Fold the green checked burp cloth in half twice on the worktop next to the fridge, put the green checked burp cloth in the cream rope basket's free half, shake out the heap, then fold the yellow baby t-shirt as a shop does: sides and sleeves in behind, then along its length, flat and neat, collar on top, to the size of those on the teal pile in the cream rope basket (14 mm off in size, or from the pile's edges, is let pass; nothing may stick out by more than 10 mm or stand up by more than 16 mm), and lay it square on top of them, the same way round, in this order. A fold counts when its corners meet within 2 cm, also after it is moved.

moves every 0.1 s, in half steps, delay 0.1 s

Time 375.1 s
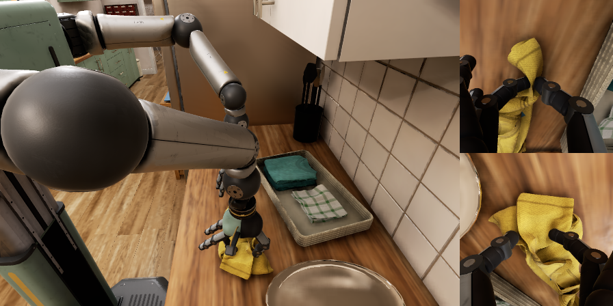C533 R504636344501600502403500525038t500468645i523603629m500523646r477603629e469519292 L506636411506600493596496528000t500505644i523422645m500488645r477422645e464522464

R496514496498504500500t500508498i500497503m500490497r500497502
R496514496498504500500t500502500i500501499m500501500r500500499
R496512498t500501500i500504497r500501499
R496510498498502500500i500503497
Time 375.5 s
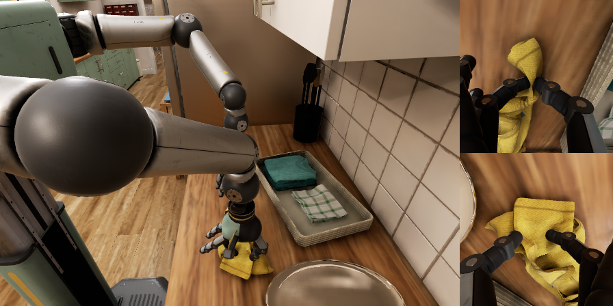C533 R503639343500600500404500528030t500473644i523600631m500521645r477601630e469521293 L506636411506600493596496528000t500505644i523422645m500488645r477422645e464522464

R496508498
R496504500500502500500
R498502500
hold
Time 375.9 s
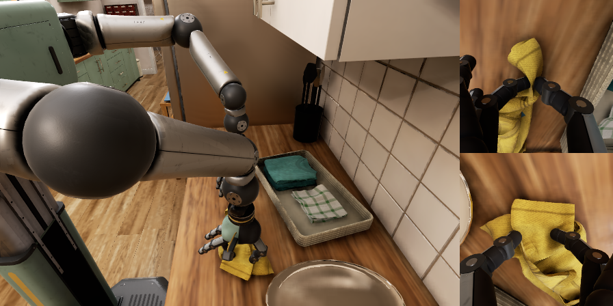C533 R503641343500600500404500529036t500472645i523602629m500525646r477603629e469523294 L506636411506600493596496528000t500505644i523422645m500488645r477422645e464522464

hold
hold
R494500501
R486504502
R484508502
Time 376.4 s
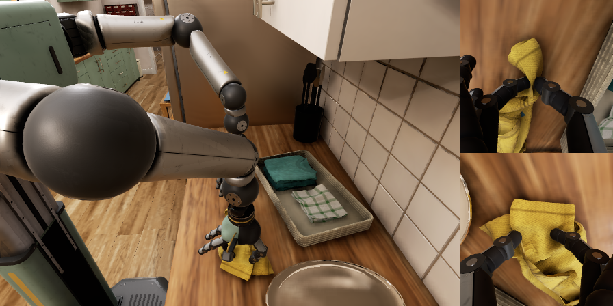C533 R502642343500600500404500529036t500472645i523603629m500525646r477603629e469523294 L506636411506600493596496528000t500505644i523422645m500488645r477422645e464522464

R490512501
R496516500
R498518500
R498514498
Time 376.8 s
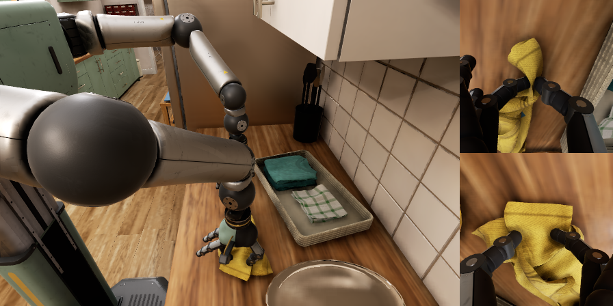C533 R501645344500600500404500529036t500472645i523603629m500525646r477603629e469525294 L506636411506600493596496528000t500505644i523422645m500488645r477422645e464522464

R498508498
hold
R496500500
Rt500500501m500501501 L498498500
